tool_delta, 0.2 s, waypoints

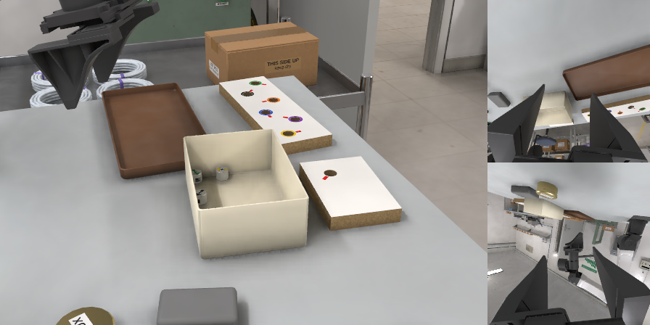R -237 238 257, 34 26 90, -90 37 23, 75. L -189 245 625, 23 97 -3, 25 -3 97, 75. Camera 363, -1 49 87, 100 1 0

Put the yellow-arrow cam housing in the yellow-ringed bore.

L465486509497491530500
